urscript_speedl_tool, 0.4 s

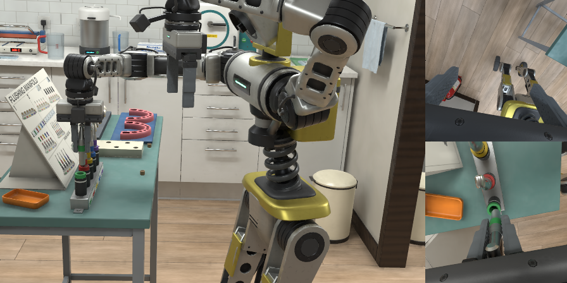R -315 464 1354, 1 100 0, 100 -1 7, 17. L -51 236 1028, 0 100 0, -30 0 95, 110. Base. Camera 626, 1 30 95, 100 -5 0

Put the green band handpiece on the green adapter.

speedl(in_tool([-0.008, -0.008, 0.030, 0.00, 0.00, 0.02]), a=5) # right
rq_move(254) # right
speedl(in_tool([0.000, 0.000, 0.000, 0.00, 0.00, 0.00]), a=5) # left
rq_move(0) # left
set_base([0.000, 0.000, 0.000])
